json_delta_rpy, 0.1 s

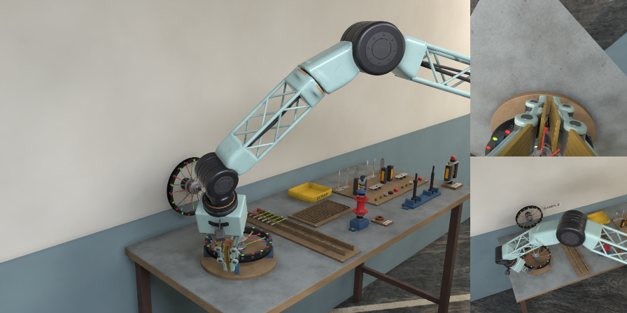R 972 120 67, -3 -40 -91, 100 -8 0, 5. Base. Camera 802 1319 733, 12 -95 -28, -99 -12 0

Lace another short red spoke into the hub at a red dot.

{"arm": {"position": {"x": 0.4, "y": -2.4, "z": 0.2}, "grip": 0.00}}
